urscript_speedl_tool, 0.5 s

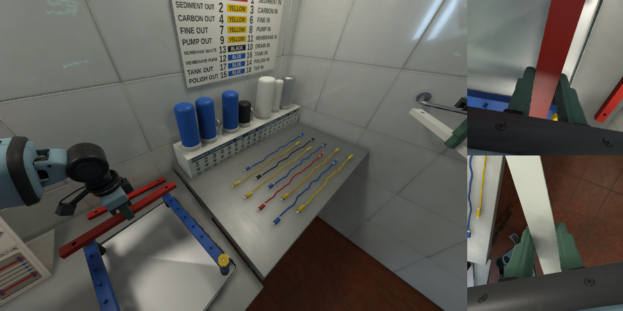R 528 209 293, 0 100 -1, 95 -1 -30, 25. L -329 445 258, 0 100 -1, -72 0 69, 25. Base. Head 0 40. Camera 612, 0 64 77, 100 0 0

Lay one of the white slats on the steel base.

speedl(in_tool([0.000, 0.000, 0.000, 0.00, 0.00, 0.00]), a=5) # right
rq_move(215) # right
speedl(in_tool([0.006, 0.002, 0.080, 0.00, 0.00, 0.00]), a=5) # left
rq_move(215) # left
set_base([0.000, 0.000, 0.000])
set_head([0.00, 0.00])
